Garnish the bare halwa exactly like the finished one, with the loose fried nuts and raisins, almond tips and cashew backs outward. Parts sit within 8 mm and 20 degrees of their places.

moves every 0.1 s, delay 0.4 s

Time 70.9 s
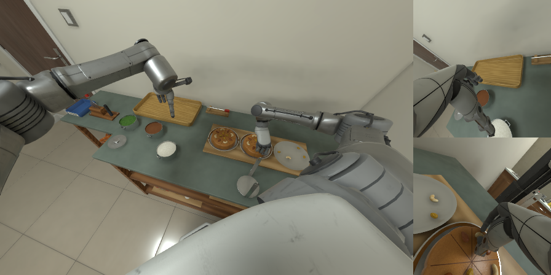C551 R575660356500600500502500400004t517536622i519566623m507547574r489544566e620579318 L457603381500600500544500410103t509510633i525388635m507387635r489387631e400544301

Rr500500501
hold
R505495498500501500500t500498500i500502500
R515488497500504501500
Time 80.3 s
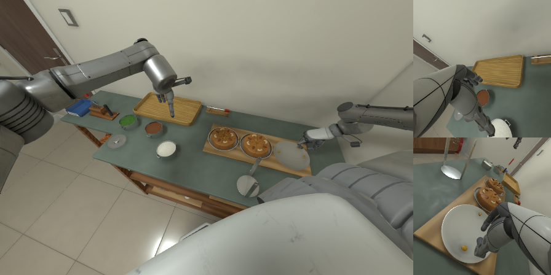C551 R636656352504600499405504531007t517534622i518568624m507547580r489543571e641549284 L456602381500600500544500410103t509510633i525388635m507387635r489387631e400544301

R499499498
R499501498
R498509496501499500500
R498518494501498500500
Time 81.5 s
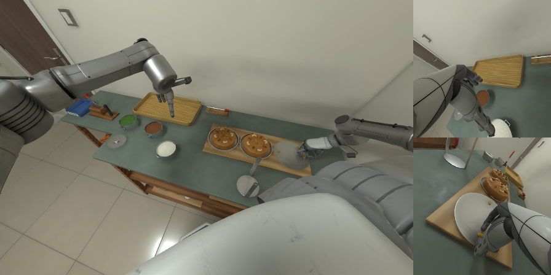C551 R638670349505600498406505534007t517534622i518567623m507547580r489543571e641562282 L456602381500600500544500410103t509510633i525388635m507387635r489387631e400544301

Rt501504500i500497501
hold
Rt501504500i501496501
Rt501504501i501496501
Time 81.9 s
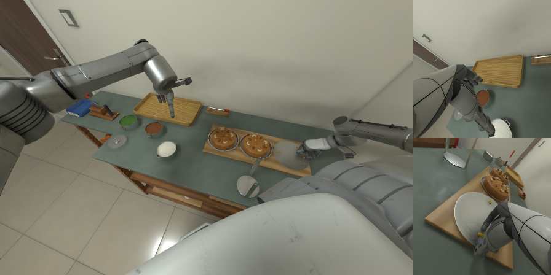C551 R638671350505600498406505534006t517534622i518567623m507547580r489543571e641562283 L457603381500600500544500410103t509510633i525388635m507387635r489387631e400544301

Rt501504501i500496501
Rt500501500i499500500
Rt500504498i500497498m500500498r500500498
Rm500500496r500500497
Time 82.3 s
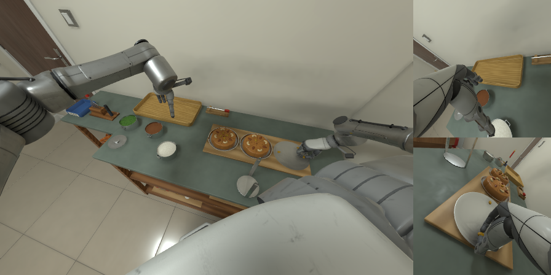C551 R638671350505600498406505534001t518538622i519563623m507547580r489543571e641562283 L457603381500600500544500410103t509510633i525388635m507387635r489387631e400544301

R501497498t501505498i501495499r500500497
R500492498t500505498m500500497r500500497
R500484498t500505499m500500497r500500497
R499479498t500505498i500495498m500500497r500500497
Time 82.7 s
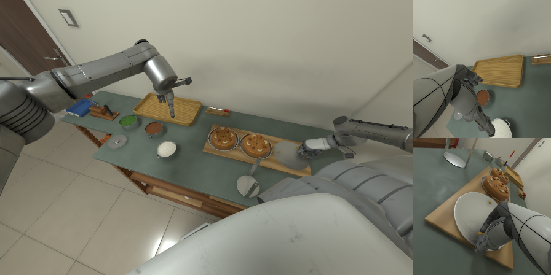C551 R638671350505600498406505534000t518539622i519562623m507547578r489543569e641562283 L457603381500600500544500410103t509510633i525388635m507387635r489387631e400544301

R499484498t500506498m500500497r500501497
Rt500506498m500500497r500501497
R500498499
Rt500506498i501494497m500500497r500501498
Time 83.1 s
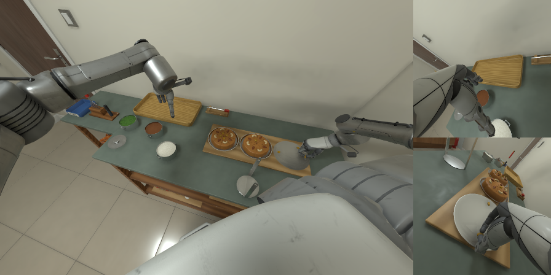C551 R638666349505600498406505534000t518540622i519561624m507547574r489544565e641557283 L456603381500600500544500410103t509510633i525388635m507387635r489387631e400544301

R499497499500499500500
R494487499500498500500
R487476501500497500500t500506498m500501499r500501499
R474475504500496500500e497475510
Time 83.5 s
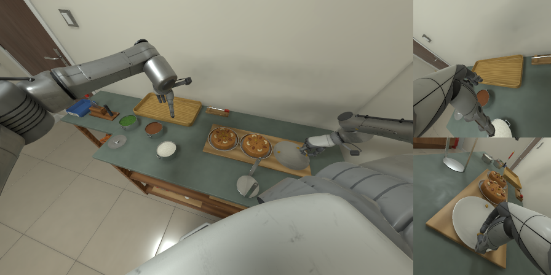C551 R639665349505600498406505534000t518540622i519561624m507547570r489545562e642556283 L456603381500600500544500410103t509510633i525388635m507387635r489387631e400544301

R461481508500495500500e494477515
R453489510500494500500e493486519
R450495510500494500500e493494518
R450497510501494501500e493499519
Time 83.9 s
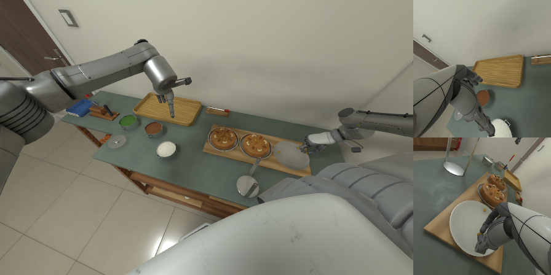C551 R633658351505600498405505530000t518540622i519561623m507548568r489546561e641548284 L456603381500600500544500410103t509510633i525388635m507387635r489387631e400544301

R451498510501494501500e493502517
R451498509500495500500e494508516
R450498509500495500500t500506498m500501499e494512516
R450498510501494501500t500506498
